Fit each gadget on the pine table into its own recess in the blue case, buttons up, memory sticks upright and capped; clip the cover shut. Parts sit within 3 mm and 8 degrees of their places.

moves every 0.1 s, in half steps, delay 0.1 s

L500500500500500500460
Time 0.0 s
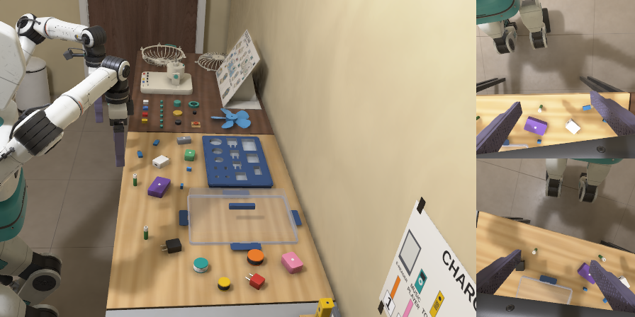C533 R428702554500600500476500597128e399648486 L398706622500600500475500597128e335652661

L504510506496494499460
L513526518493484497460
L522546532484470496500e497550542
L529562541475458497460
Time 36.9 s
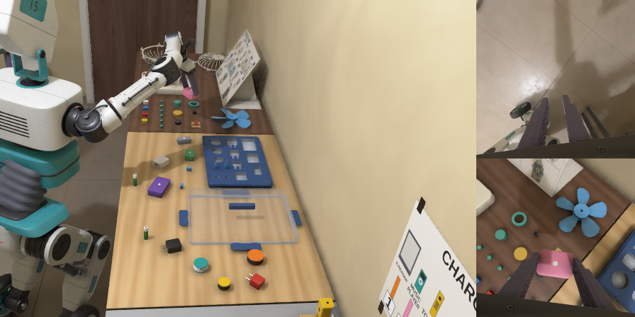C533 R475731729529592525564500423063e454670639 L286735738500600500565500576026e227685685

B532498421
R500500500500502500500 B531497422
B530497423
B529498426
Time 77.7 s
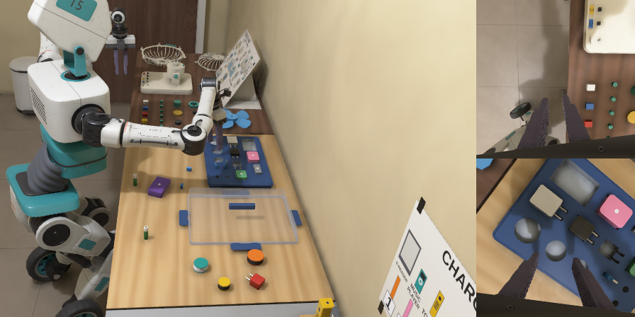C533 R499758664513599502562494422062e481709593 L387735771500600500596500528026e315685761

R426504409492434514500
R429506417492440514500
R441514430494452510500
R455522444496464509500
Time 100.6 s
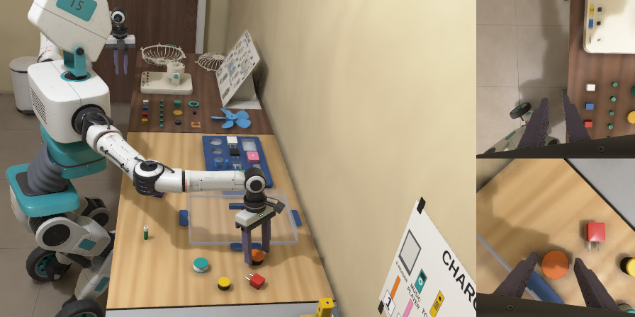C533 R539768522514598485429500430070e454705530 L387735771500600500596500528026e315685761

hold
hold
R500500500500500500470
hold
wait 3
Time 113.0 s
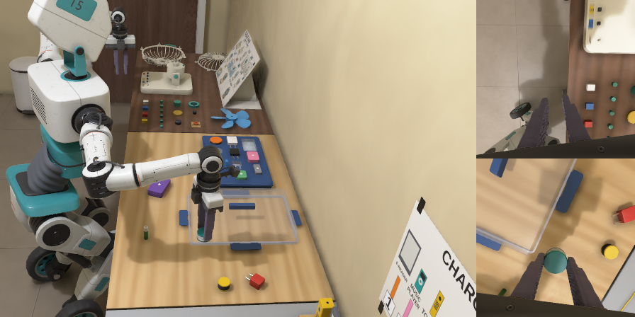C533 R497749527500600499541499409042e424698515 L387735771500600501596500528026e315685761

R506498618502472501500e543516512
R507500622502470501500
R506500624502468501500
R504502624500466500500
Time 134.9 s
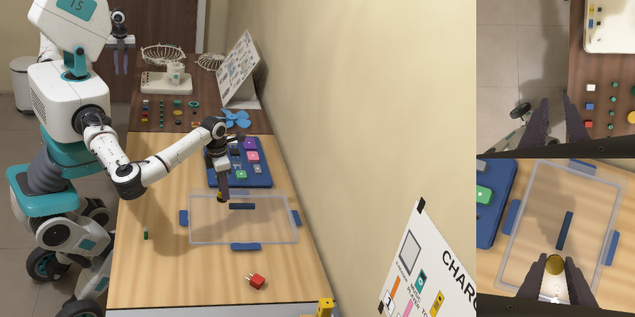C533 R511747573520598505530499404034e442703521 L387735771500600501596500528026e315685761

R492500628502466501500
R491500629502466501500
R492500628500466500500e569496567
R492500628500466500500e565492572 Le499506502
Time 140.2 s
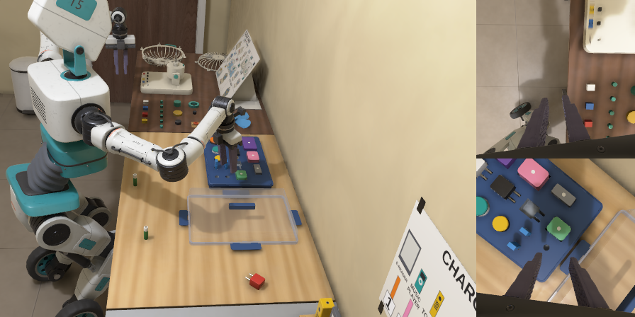C533 R515750614516598509557498418051e469703547 L387735771500600500596500528026e315685761

R526500375494540498500
R529500374495542496500
R527500373498542495500
R527500373498542495500
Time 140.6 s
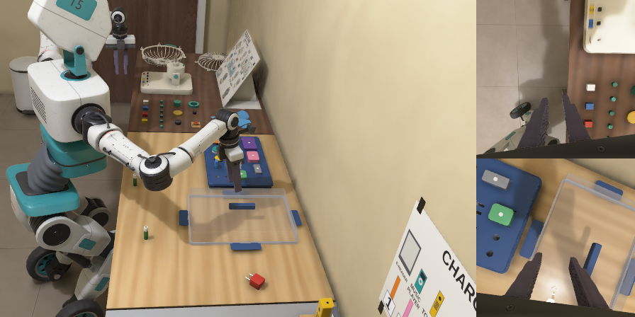C533 R521751586520598501530495405051e459703534 L387735771500600500596500528026e315685761

R528500376498542495500
R528500376498542493500
R527500373497542492500e467504474
R525498373497540490500e474506479
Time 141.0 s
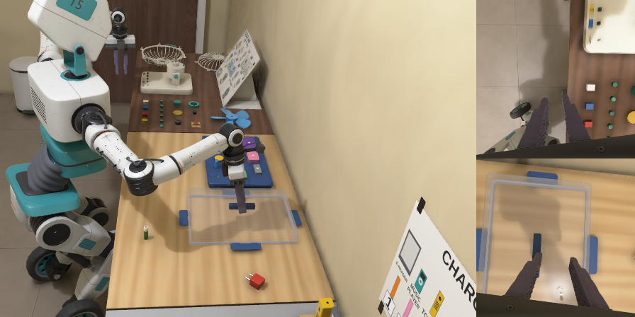C533 R527751558523597493497494400051e449703526 L387735771500600500596500528026e315685761

R526498375499538491500e477504483
R528498376499538491500e483500487
R528502376499536491500e490500494
R528500376500534489500e495502496
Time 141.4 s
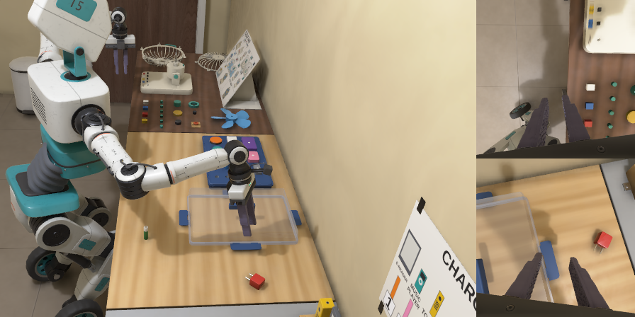C533 R533750530526596486468495405051e444703523 L387735771500600500596499528026e315685761

R526504382500532489500
R524512393499526491500
R520524414497520492500
R515536437498516493500
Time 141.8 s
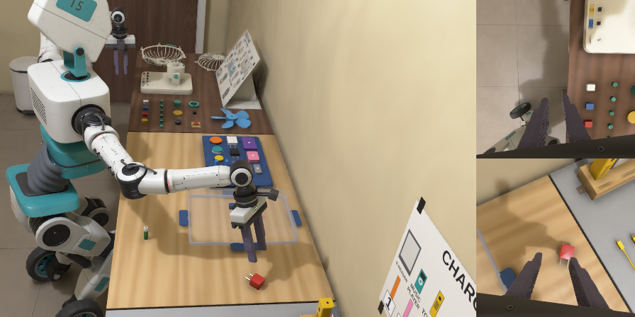C533 R538753505528594481448498415051e445704523 L387735771500600500596500528026e315686761

R511542461498514493500
R507540481500510496500
R502530494499504497500
hold
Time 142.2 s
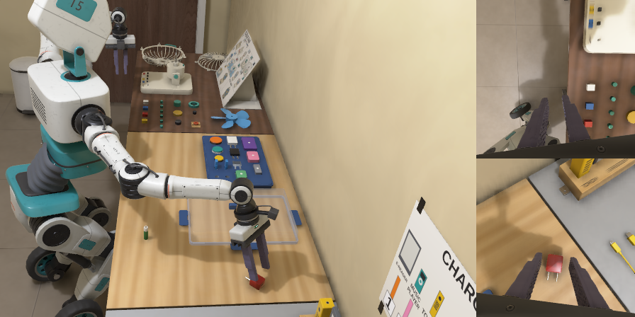C533 R540761497529593478440500420051e446704524 L387735771500600500596500528026e315686761

R500502500
hold
hold
R500510500500502500500
R500520500
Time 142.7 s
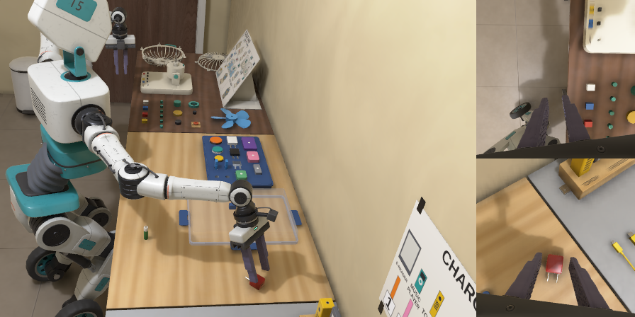C533 R540762497530593477440500420051e445704523 L387735771500600500596500528026e315686761

R500524500
R499522502
R500514500
hold
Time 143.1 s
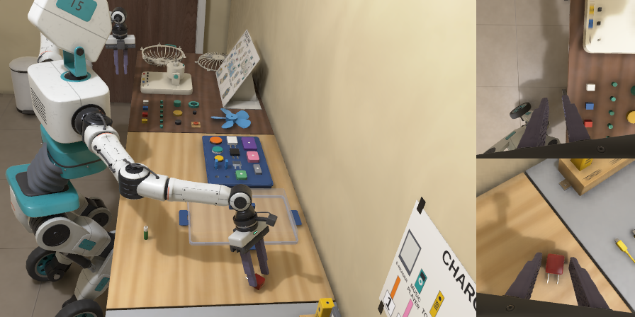C533 R540767498530593477439500420051e445704523 L387735771500600500596500528026e315686761

hold
hold
R500500500500500500470
hold
hold
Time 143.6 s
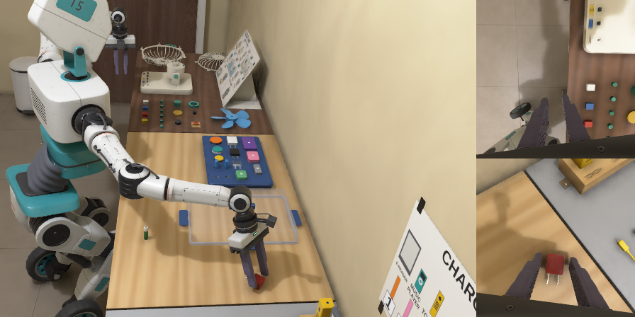C533 R540767497530593477439500420047e445704523 L387735771500600500596500528026e315686761

hold
hold
hold
R499486502
R499464502500496500500
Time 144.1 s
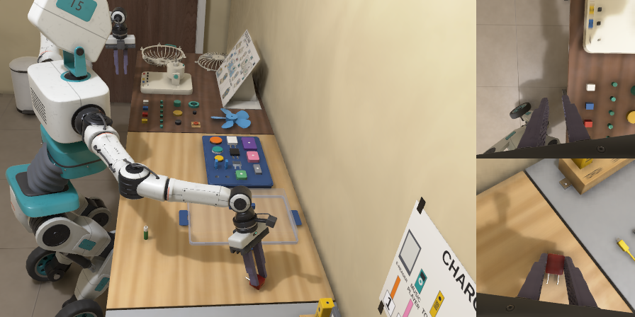C533 R539767497530593477439500420032e445704523 L387735771500600500596500528026e315686761

R499444508500490500500
R497430518500482500500
R496432533500478500500
R495444547500476500500
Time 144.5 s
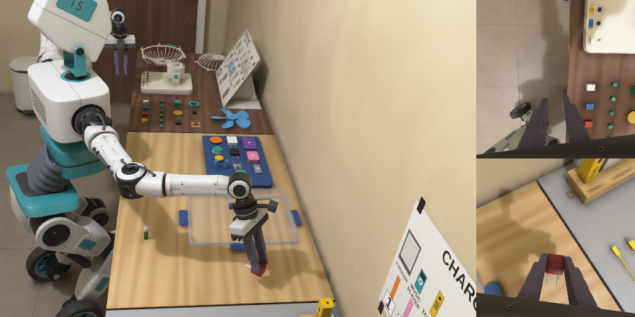C533 R539754500532593480448500415032e444703523 L387735771500600501596500528026e315686761

R493462564500472500500
R492478583500468500500
R489490601502460501500e490508494 Le500498500
R486498619501452503500
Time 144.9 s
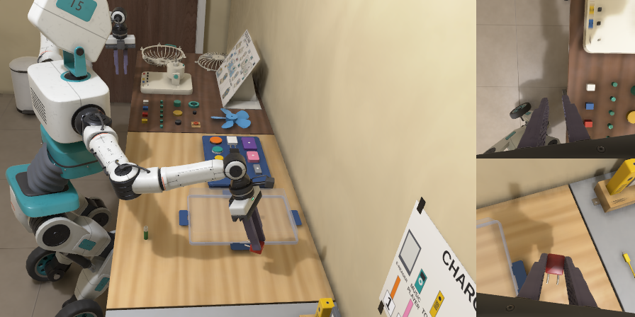C533 R538747516536592487468499405032e441703521 L387735771500600500596500528026e315686761

R487500630501446503500
R485502634501442503500
R486500636502440501500
R486502636502438501500
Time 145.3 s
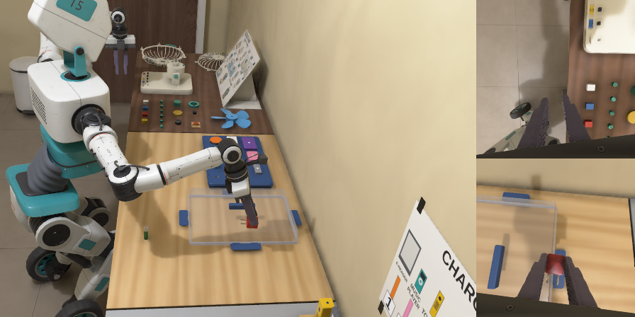C533 R535746544537593503509499400032e440704521 L387735771500600500596500528026e315685761

R484502635502436501500
R485500634502436501500
R485500634502436501500
R487500634502436501500
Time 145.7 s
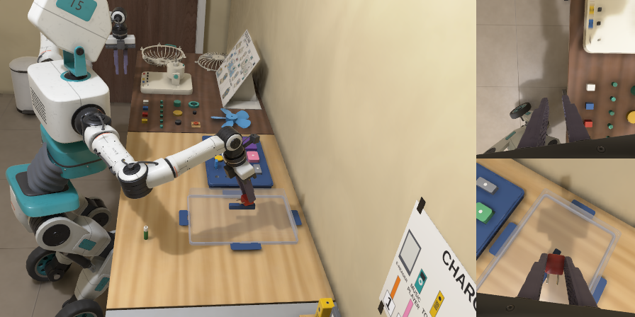C533 R532747574532593520555499416032e446703524 L387735771500600501596500528026e315685761

R486500632502438501500
R487500630500440500500
R487500630500442500500e560496562 Le500500500
R487500630502444501500e558494567
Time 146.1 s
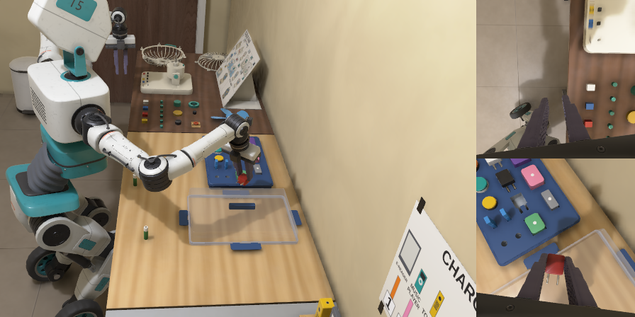C533 R529747603518593532587500451032e458704534 L387735771500600501596500528026e315685761

R487498628503448499500e557494575
R486500625500452500500
R487504617500456500500
R488512603501464498500
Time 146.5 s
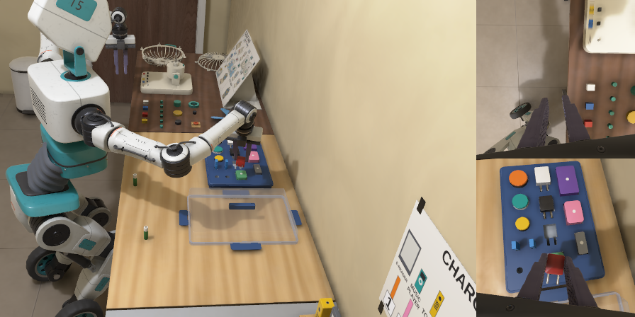C533 R526747632504593537599501488032e471702551 L387735771500600501596500528026e315685761

R491526580503472499500
R494540555503478499500
R498546533500484500500
R501540515500490500500
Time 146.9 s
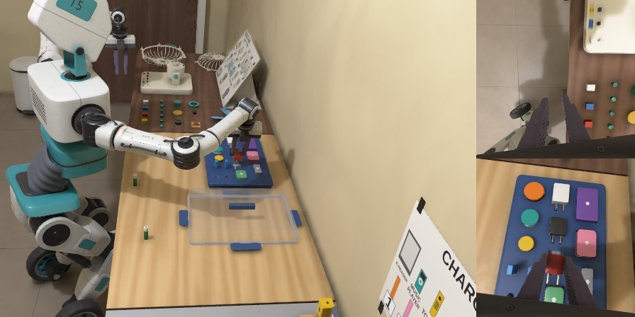C533 R524754647496593537600500509032e478704565 L387735771500600501596500528026e315685761

R499528504
R500512500
hold
hold
